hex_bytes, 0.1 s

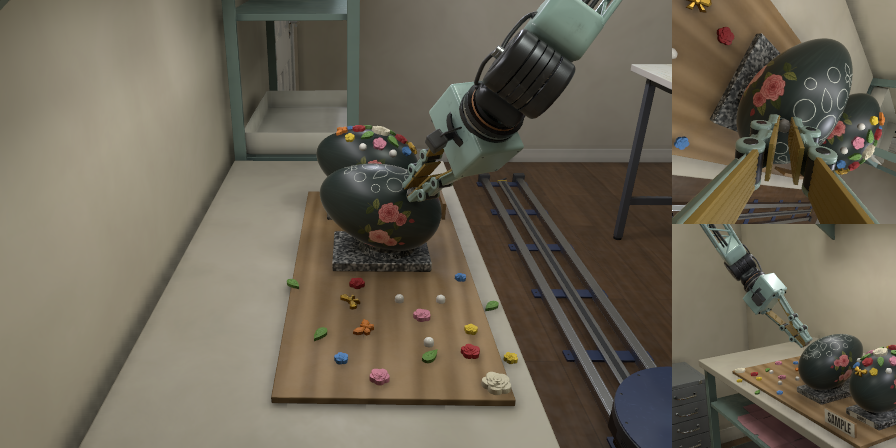R 144 395 989, -30 71 64, -30 -71 64, 13. Base. Camera 1446, 0 43 90, 100 1 0

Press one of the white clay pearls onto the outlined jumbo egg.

7FB7F9812800800800FA3800800800
